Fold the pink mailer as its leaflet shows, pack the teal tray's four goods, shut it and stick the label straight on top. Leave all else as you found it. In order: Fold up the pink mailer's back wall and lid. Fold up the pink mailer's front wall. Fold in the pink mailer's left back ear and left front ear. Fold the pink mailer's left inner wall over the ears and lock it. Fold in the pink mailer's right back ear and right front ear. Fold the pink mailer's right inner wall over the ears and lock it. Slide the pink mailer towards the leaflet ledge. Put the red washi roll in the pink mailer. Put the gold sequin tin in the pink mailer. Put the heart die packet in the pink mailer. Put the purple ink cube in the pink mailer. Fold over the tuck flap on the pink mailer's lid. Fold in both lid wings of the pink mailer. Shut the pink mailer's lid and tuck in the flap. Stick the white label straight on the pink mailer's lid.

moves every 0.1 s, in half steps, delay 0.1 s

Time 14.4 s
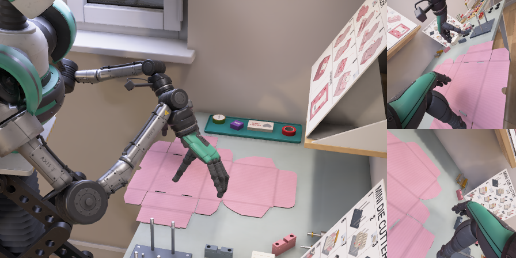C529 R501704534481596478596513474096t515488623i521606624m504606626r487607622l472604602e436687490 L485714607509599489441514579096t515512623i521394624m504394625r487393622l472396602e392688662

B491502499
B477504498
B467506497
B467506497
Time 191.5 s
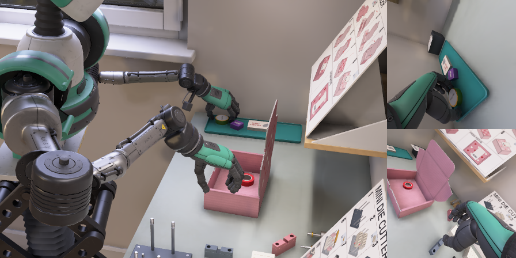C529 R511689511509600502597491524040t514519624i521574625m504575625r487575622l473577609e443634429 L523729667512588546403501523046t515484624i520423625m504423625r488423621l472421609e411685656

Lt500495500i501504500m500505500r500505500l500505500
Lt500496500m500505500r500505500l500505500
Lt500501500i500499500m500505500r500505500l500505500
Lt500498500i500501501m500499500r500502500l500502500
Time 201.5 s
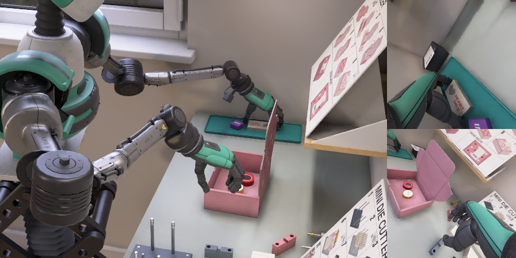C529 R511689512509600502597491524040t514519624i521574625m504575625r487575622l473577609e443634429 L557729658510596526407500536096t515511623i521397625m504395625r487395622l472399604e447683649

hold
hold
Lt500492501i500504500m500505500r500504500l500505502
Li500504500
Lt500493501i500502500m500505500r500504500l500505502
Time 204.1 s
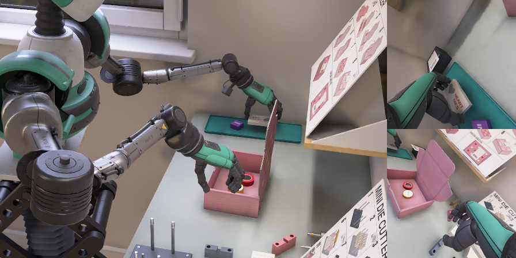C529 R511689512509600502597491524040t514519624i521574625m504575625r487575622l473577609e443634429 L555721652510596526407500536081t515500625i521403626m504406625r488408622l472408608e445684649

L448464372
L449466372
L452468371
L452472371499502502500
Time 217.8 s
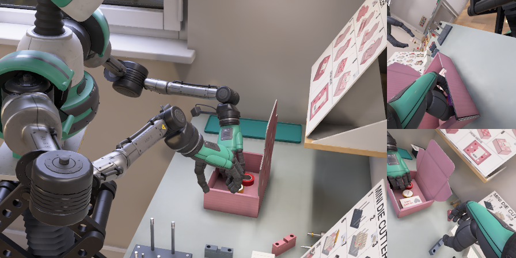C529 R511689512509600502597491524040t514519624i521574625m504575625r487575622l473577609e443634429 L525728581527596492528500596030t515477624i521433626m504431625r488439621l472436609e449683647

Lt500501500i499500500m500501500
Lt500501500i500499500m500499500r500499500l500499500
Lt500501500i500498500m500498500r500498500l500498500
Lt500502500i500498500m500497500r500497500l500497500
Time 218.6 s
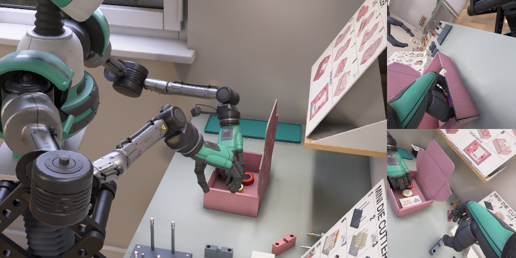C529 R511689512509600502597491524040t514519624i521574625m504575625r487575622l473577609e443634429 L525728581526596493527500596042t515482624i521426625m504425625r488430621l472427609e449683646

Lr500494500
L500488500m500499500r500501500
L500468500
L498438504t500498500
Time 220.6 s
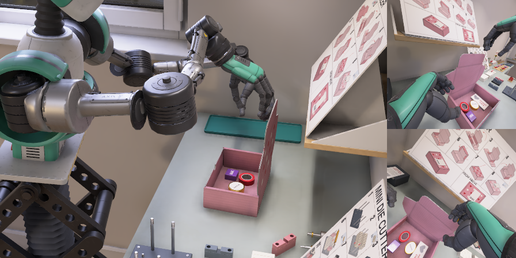C529 R536660561511599498598489482040t514519624i521574625m504575625r487575622l473577609e485622481 L543692608469560426414516549044t515483624i521424626m504423625r488423622l472422609e454676651

R551502519 L589472490481464535500
L567482476488476523500
L534490482
hold
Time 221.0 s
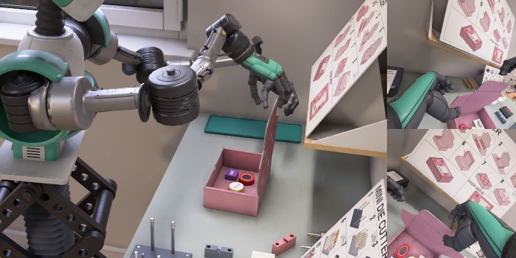C529 R545660565512599498598488483040t514519624i521574625m504575625r487575622l473577609e486622489 L559686605475543413404500528044t515483624i521424626m504423625r488423622l472422609e465671644

R500500500
hold
hold
hold
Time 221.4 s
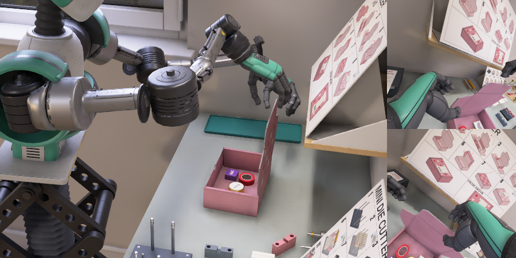C529 R545660565512599498598488483040t514519624i521574625m504575625r487575622l473577609e486622489 L559686606475544414404500528044t515483624i521424626m504423625r488423622l472422609e465671644

L499498497
hold
hold
L498500499
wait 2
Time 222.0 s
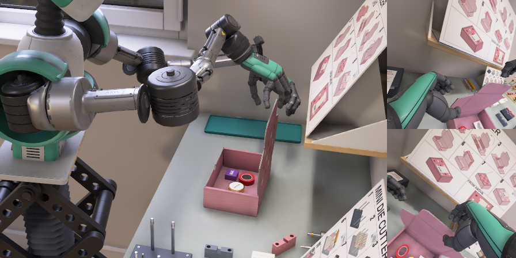C529 R545660565512599498598488483040t514519624i521574625m504575625r487575622l473577609e486622489 L559686605475544414404500528044t515483624i521424626m504423625r488423622l472422609e465671644

R501522503500502500500t501503500i500498500m500497500r500497500l500498500
R502546505t501505500i500496500m500495500r500494500l500496500
R500556504l500496500
R501542503t500504500i500496500m500495500r500494500l500496500
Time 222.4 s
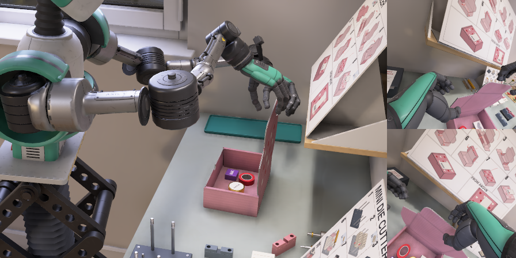C529 R545666565512599498598488482033t515523624i521571625m504571625r487571622l473574609e486624489 L559686605475544414404500528044t515483624i521424626m504423625r488423622l472422609e465671645

R500524500t500503500i500496500m500495500r500494500l500495500
Rt500503500i500496500m500495500r500494500l500495500
R498500499t500503500i500496500m500495500r500494500l500495500
Rt500504500i500496500m500495500r500494500l500495500
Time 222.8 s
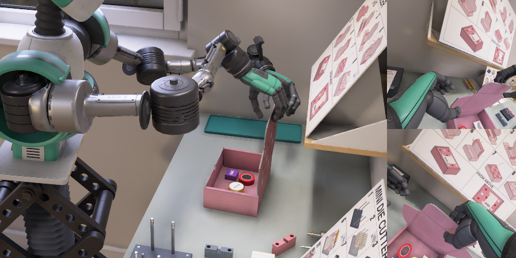C529 R545670565512599498598488482024t515527624i521567625m504565625r487563622l473568609e487627489 L559686605475544414404500528044t515483624i521424626m504423625r488423622l472422609e465671645

Rt500504500i500496500m500495500r500494500l500495500
Rt500504500i500496500m500495500r500494500l500495500
Rt500504500i500496500m500495500r500494499l500495500
Rt499504500i500496500m500495500r500494499l500495500
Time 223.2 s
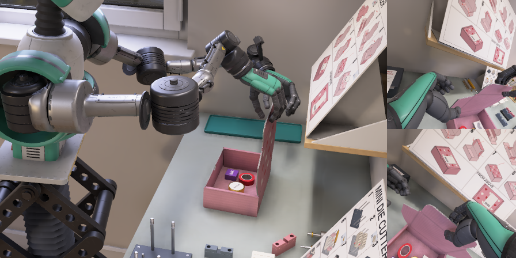C529 R545671565512599498598488482014t516531624i521561625m504559625r487556622l473562609e487627489 L559686605475544414404500528044t515483624i521424626m504423625r488423622l472422609e465671645

Rt499504500i500496500m500495500l500495500
R498500499499500497500t500504500i500496500m500495500l500494500
R490500502497500486500t500505500i500496500m500496500
R481502505495500472500t500505500i500495500
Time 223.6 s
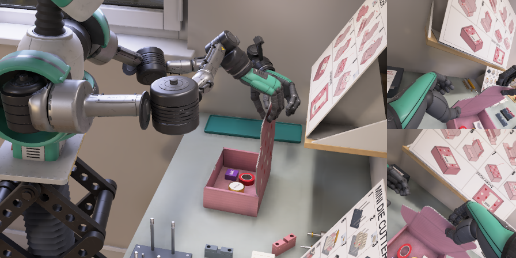C529 R545671565513599498597487482003t515536624i521556625m504553626r487551621l472555610e487627489 L559686605475544414404500528044t515483624i521424626m504423625r488423622l472422609e465671645

R471504507492500458500t500503500i500495500m500500499e500494500
R468510508490502450500t500504499i500499500m500498499r500497500l500497500e501494509
R468516508490502446500t501511496i499495498m500495498r500499500l500496500
R468522508489500443500t502519492i499491495m500493497r501497499
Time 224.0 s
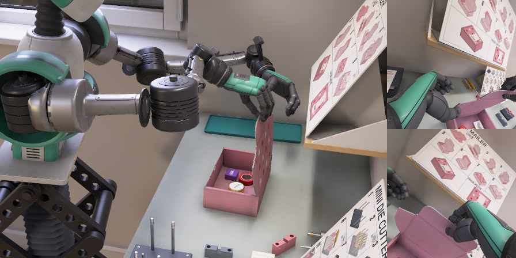C529 R540671567546588492587453483000t515538625i521554626m504552626r487551622l472552610e487627490 L559686605475544414404500528044t515483624i521424626m504423625r488423622l472422609e465671645

R469530507487500443500t502521491i499490495r501496498l501497499
R474536506488502441500m500493497l502496498e502522553
R481542505488502441500e499530565
R486542503489502443500t501517493i499487495m501492496e496546557
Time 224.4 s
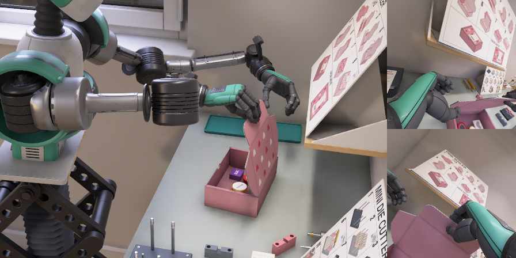C529 R536674568574566486565425488000t515542623i521555625m503552626r487551622l472552610e487629497 L559686605475544414404500528044t515483624i521424626m504423625r488423622l472422609e465671645

R493544501493500456500t502517493i500488496m501493496r501497499l501497499e495562539
R501546498495502470500e493566521
R503534497497502481500e494552510
R502526496498502490500i498485494l500499500e495536502
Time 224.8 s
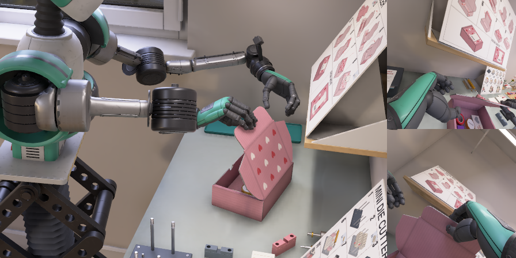C529 R535681568589541483541409493000t517543623i522557626m503553626r488551622l473550609e486641505 L559686605475544414404500528044t515483624i521424626m504423625r488423622l472422609e465671645

hold
hold
hold
R503504497
hold
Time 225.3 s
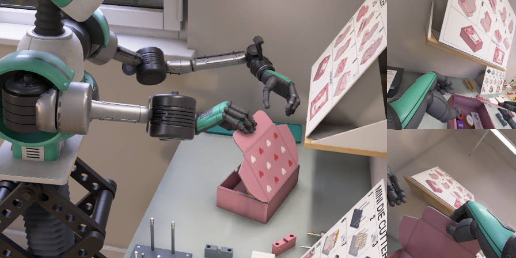C529 R535682568590540483539408493000t516543623i520557626m503553626r488550622l472550609e486643505 L559686605475544414404500528044t515483624i521424626m504423625r488423622l472422609e465671645

R501502498501500507500 L479502504508508486500t500495500i500506500m500505500r500505500l500505500
R494500500505500519500e501504477 L440508509524522464500
R487492499507498535500 L406512517536532446500t500495500i500505500m500505500r500505500l500505500
R483484499508498549500 L393512518540538436500t500499500m501500500r500504500
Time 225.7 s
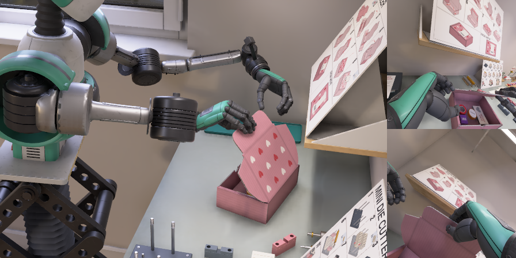C529 R534682569587547484547412491000t516543623i520556626m503553626r488550622l472550609e486643503 L552688607475556421408511537035t515479625i521429626m504428625r488427622l472426609e461673647

R483474499510496554500 L400514510540540435500t500494499i500504499m500501500
R486472498509496556500e502480453 L422522495540540435500t500499500i500502500
R493472497510496554500e501480455 L441530482542540437500t500494499i500503499m500502500
R503472497509496551500t500517493r499500500l500499500e500482463 L449534476542540437500t500501500i500498500
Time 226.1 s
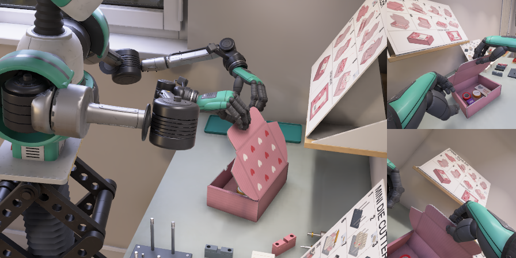C529 R530678568564576490575435488000t516542623i520556626m503552626r488549621l473550609e486640494 L534692609490583445432534565029t515475624i521432625m504429625r488430622l472428609e445677656

R517470496508496549500i500486494m501494497r500499499e500486470 L456534475540540436500i500498500m500501500
R530468495507496546500e499486478 L461532475540540436500
R542472494506496544500e499488482 L470532472540540436500
R549478492506498537500e500488494 L480528470540538436500
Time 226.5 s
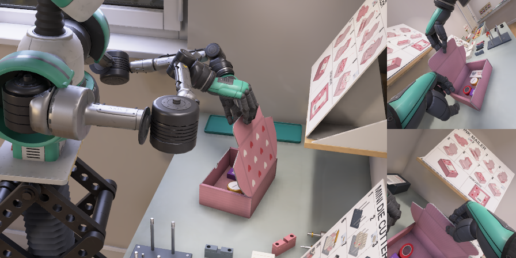C529 R533674568535594495593465488000t516541624i521555625m503551625r488548620l473549609e486637488 L527699605518594470470534589030t515476624i521431625m504430625r488430622l472428609e435679659

R550484490505498530500t500519491i499488495m501495498 L488530467540538436500
R548488490503500523500 L492528468540540436500
R536490491502500516500 L493522475532532449500
L496512488518516473500
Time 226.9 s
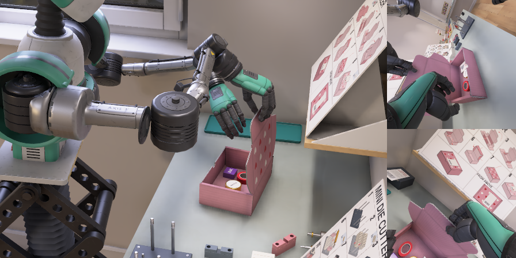C529 R542671566515599498598485488000t516541623i521555625m504552626r488549620l473549609e486635487 L526705599552584485507513599030t515476624i521431625m504430625r488430622l472428609e429680660

hold
hold
hold
R500500500 L525510491500518496500
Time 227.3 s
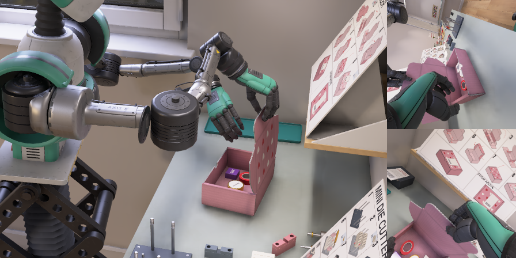C529 R543671566514599499598486488000t516541623i520555625m504552626r488549620l473549609e487635488 L526706598558581487511508599030t515476624i521431625m504430625r488430622l472428609e428681660

R500502500 L549520481501534492500
L562528476501542487500
R503504499 L558534476501536487500
L545546480499522487500
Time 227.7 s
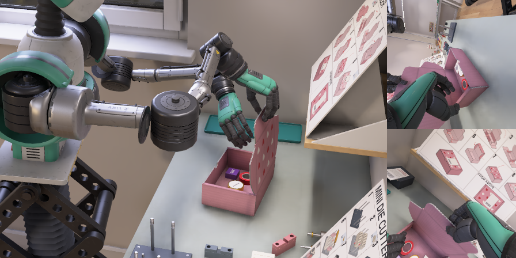C529 R543671566514599499598486488000t516541623i520555625m504552626r488549620l473549609e487635488 L535710594558577474533506594030t515476624i521431625m504430625r488430622l472428609e438682655

L534558486495508485500
Rt499519492i500489496m501495498 L525570491493500480500
L520568493493498475500
L513544495494498482500
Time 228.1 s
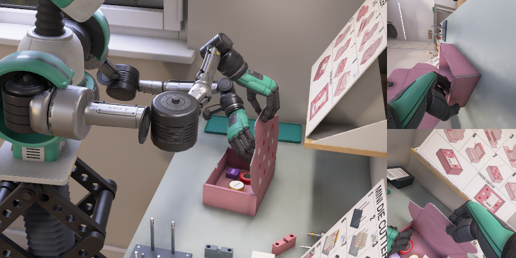C529 R543671566514599499598486488000t516541623i521555625m504552626r488549620l473549609e487635488 L542722591565569468540505592030t515476624i521431625m504430625r488430622l472428609e443686647

L503518497497500492500
hold
hold
hold
hold
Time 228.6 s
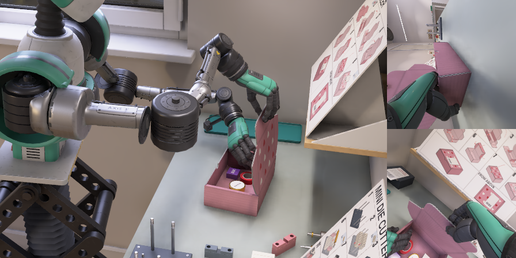C529 R543671566514599499598486488000t516541623i522555625m504552626r488549621l473549609e487635488 L543725590569564467540505592030t515476624i521431625m504430625r488430622l472428609e441689644

L501502503498498495500t500498500i500502500m500502500r500503500l500503500
L502506505496498490500t500496500i500504500m500504500r500505500l500505500
L500506504496498490500i500504500m500504500r500505500l500505500
L500502504499498493500t500497500i500504500m500505500r500505500l500505500
L499504502500500496500t500497500i500504500m500505500r500505500l500505500
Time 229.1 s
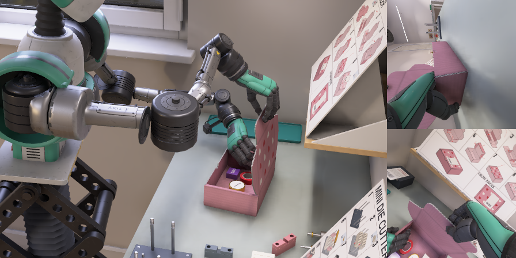C529 R543671566514599499598486488000t516541623i522555625m504552626r488549621l473549609e487635488 L544726591572560466539505592023t515472624i521434625m504434625r488435622l472432609e440690644

L500508500t500497500i500504500m500505500r500505500l500505500
L498512499t500497500i500505500m500505500r500505500l500505500
L497514501t500497500i500505500m500505500r500505500l500505500
L499516502t500496500i500505500m500505500r500500499l500505500
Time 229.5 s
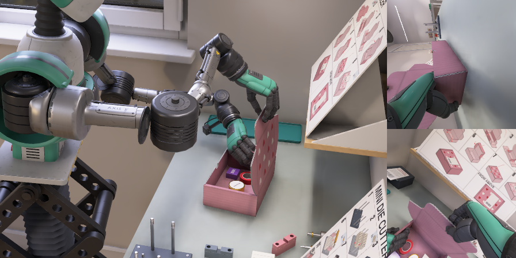C529 R543671566514599499598486488000t516541623i522555625m504552626r488549621l473549609e486635488 L544726591573559466539504592014t515469624i521439625m504440625r488441622l472439609e439691644

L499516502t499496500i500505500m500503500r500499500l501505500
L499516502t499496500m500499500l501505500
Lt500496500i500500499r500499500
Lt501491497i500506497m500504498r500502499l500501500
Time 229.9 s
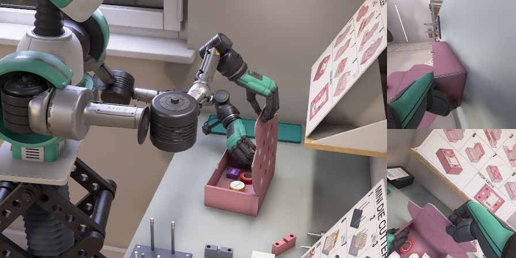C529 R543671566514599499598486488000t516541623i522555625m504552627r488549621l473549609e486635488 L543726591573560467539504592007t515466624i521444626m504443626r488441622l472444610e439690644

Lt502481492i499512495m500507497r500503499l501502499
Lt503474488i499516494m500509496r500503499l501503499
R497498503496506490500t500523489i498487495r501497499
R490500504493518469500t500524489m500494497 Lm501508497r500502499
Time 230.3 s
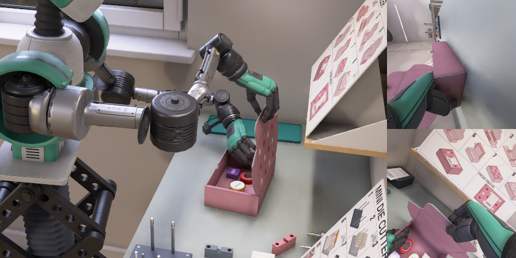C529 R542671566516599498598484486000t516541623i521555625m504552627r488549621l473549609e487635488 L543727591572561467539504592004t515463624i521445625m503444625r487443621l471445610e440690644

R482502506491522455500 Ll502503499
R480506507490514450500
R482510506489506454500e501498518
R485514505489502454500i500490495m500495497r500495497l501498499e500498520
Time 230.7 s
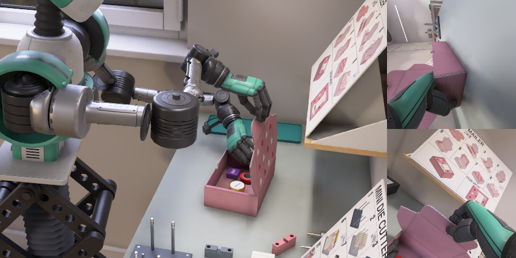C529 R540672567542590490588457479000t516541624i520553625m504552627r488551622l472550610e487636491 L543727591572561467539504592004t515463624i521445625m504444625r487443621l472445610e440690644

R490518502489502454500e501504524
R490524502488502452500e499512528
R496530500488502452500e499518532
R499536497489502454500l503495498e497524538
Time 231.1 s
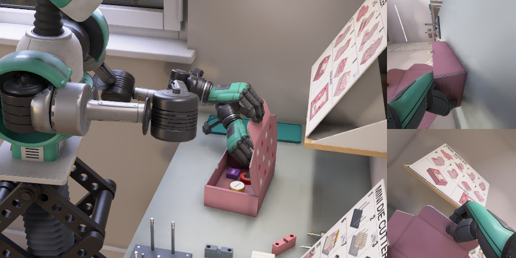C529 R538673567569570484569429484000t515541623i520554625m503552626r487552621l471553610e487636495 L543727591572561467539504592004t515463624i521445625m504444625r487443621l472445610e440690643

R506542496490504457500e494536534
R513544495490504461500t500522490r502492496l503493497e492548529
R518542493493502469500e490552518
R521538491496502483500e491544505
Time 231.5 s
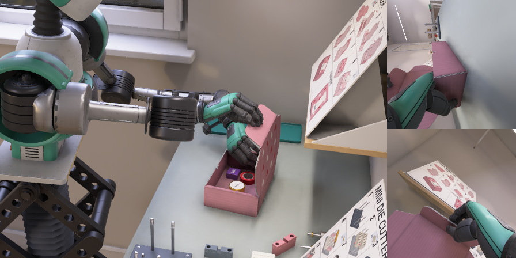C529 R539677567587545479544411490000t515542623i520555625m503554627r488553622l472552610e486641502 L543727591572561467539504592004t515463624i521445625m504444625r487443621l472445610e440690643

R518526493500502494500i500489496r501493497l502498499e494530500
R511520494
hold
Rt501524489m501492497l500499500
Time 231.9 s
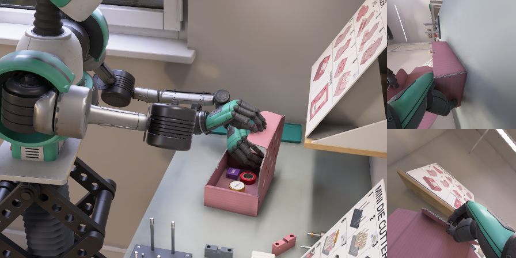C529 R541680566589539479538408491000t515541624i521554625m503554627r488552621l474550609e485647502 L543727591572561467539504592004t515463624i521445625m504444625r487443621l472445610e440690643

hold
Rt500504497i500499500m500499500r500499500l501500500
Rt499488501i500499500r500499500
Rt497479503i500499500r500499500
Rt498479502m500499499 Lm500508496l503503499
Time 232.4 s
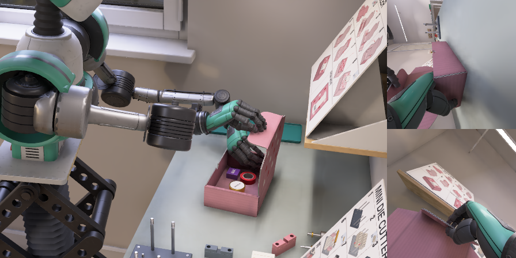C529 R541680566589540479538408490010t514530625i521555625m503555627r488553622l474550609e485647502 L543727591572561467539504592004t515463624i521445625m504444625r487443621l472445610e440690643

Rt497479500l499500500
Rt497479498
Rt497483499
Rt498490499i500499500m500499500
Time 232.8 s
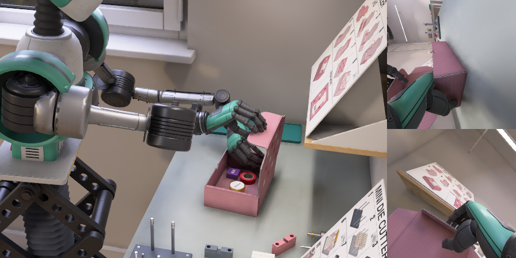C529 R541680566589540479538408490034t511506625i521555626m503555627r488553622l474550609e485647502 L543727591572561467539504592004t515463624i521445625m504444625r487443621l473445610e440690643

hold
hold
R503514499499502502500
R500518500498502499500e495522502
R502522501e494528500
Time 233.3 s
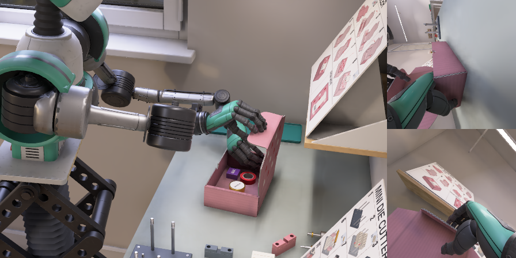C529 R541680566589539479538408490040t509500624i521555626m503556627r488553622l473550609e485647503 L543727591572561467539504592004t515463624i521445625m504444625r487443621l473445610e440690643

R507522499e493528495
R510524496499500502500e493524495
R513524495498500499500m500497499e493524497
R518526494e493526497
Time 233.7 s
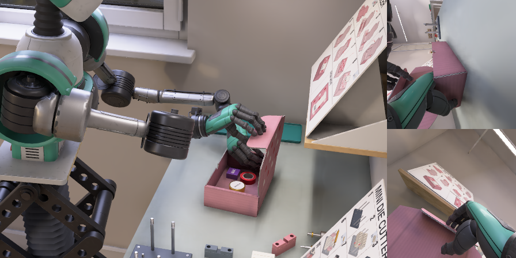C529 R541683566590538478537407490041t509500624i521555626m503557627r487554622l473550609e484652502 L543727591572561467539504592004t515463624i521445625m504444625r487443621l473445610e440690643

R520526493499502502500e493526495
R523526492i500501500m501494498r500499499e492524492
R524524490i500501500m501492497e492522492
R524522490m501490496r500501500e492520492 Lt504475489l501503499
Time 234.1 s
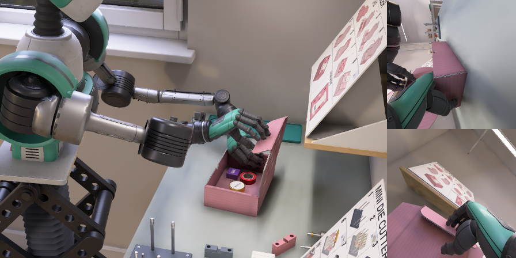C529 R543686565591536478535407491042t509500624i521554626m503560629r487553622l473550609e483656502 L543727591572561467539504592004t515463624i521445625m504444625r487443621l473445610e440690644

R520522493m500494498r500499500e492520492
R515518495
Rm501494498
hold
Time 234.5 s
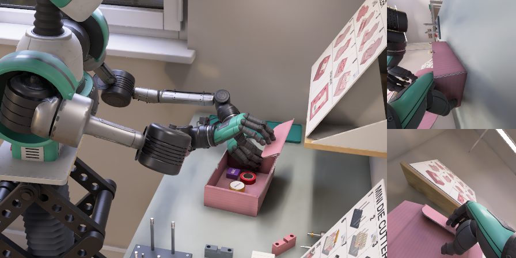C529 R546688564591536478535407491043t509500624i521555626m502561629r487553622l473550609e481659500 L543727591572561467539504592004t515463624i521445625m504444625r487443621l472445609e440690643

hold
R508510497
R512512496e493514495
R515514495e492518492
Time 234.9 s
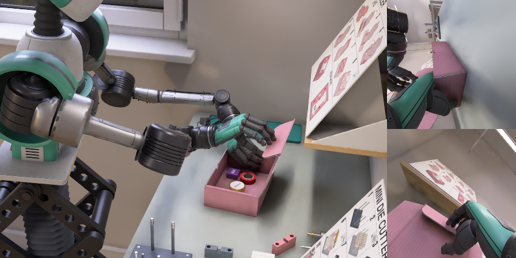C529 R547688564591536478535407491043t509500624i521555626m503560629r487553622l473550609e481659500 L543727591572561467539504592004t515463624i521445625m504444625r487443621l472446609e440690643

R515516495e492520494
R512514496e493518495
R510514498e493516495
Re494510498
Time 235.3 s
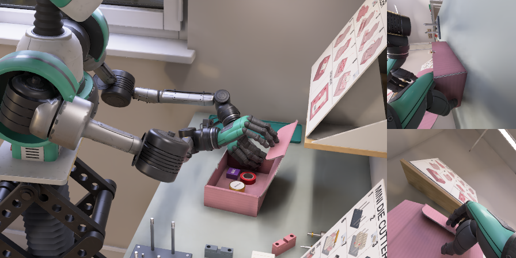C529 R549689563591536478535407491043t509500624i521555626m503560629r487552622l473550609e480662499 L543727591572561467539504592004t515463624i521445625m504444625r487443621l472446609e440690643

hold
hold
R504510500 Ll503503499
hold
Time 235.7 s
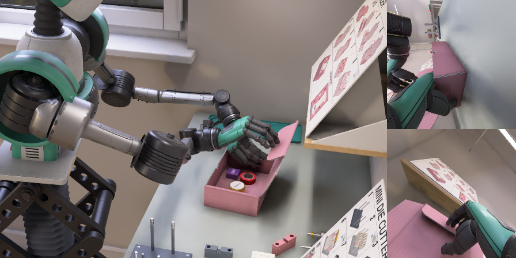C529 R549690563591536478535407491043t509500624i521555626m503560629r487552622l473550609e479663499 L543727591572561467539504592004t515463624i521445625m504444625r487443621l472445609e440690643

hold
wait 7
R502506501 Lt503476490m501509496l501503499
R487498505e496510494
R471486512e493518491
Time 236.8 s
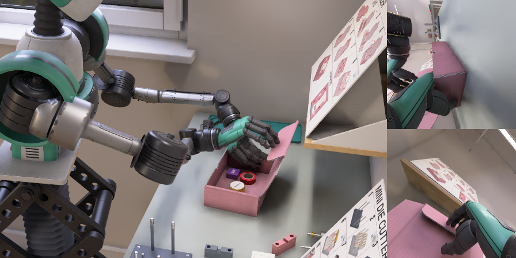C529 R549690563591536478535407491042t509500624i521555626m503559629r487552622l473550609e479663499 L543727591572561467539504592004t515463624i521445625m504444625r487443621l472445609e440690643

R459478515e489522491
R456474516e488522493
R459472515501500509500e488522493 Lm500508496r501502500l503503499
R466472514503500514500e488522493
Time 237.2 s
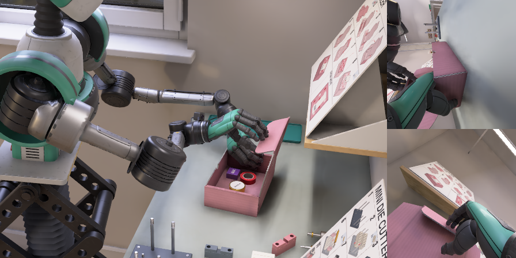C529 R541685566590537478536407491041t509500624i521555626m503556628r487552622l473550609e478667498 L543727591572561467539504592004t515464624i521445625m504444625r487443621l472446609e440690644

R481468509504500521500e489518491
R494466504504500526500e495508491
R510462498507502531500e504494491
R517462496508500532500
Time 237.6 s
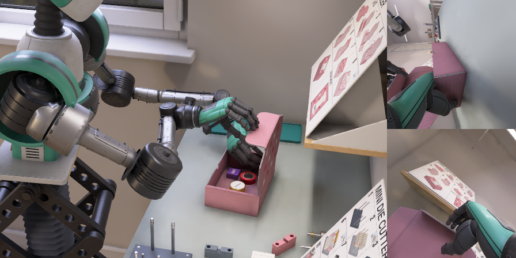C529 R536679568585549479547413488040t509500624i521555626m504554627r487552622l473550609e476670496 L544727591572561467539504592004t515464624i521445625m504445625r488443621l473446609e440690644

R514474497506500522500t500499500
hold
hold
hold
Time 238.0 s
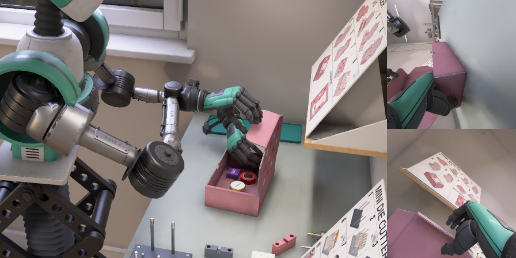C529 R537674567576562481560421485041t509499624i521555626m504554627r487552622l473550609e477668495 L544727591572561467539504592004t515464624i521445625m504445625r488443621l473446609e440690644

hold
hold
R505502504
hold
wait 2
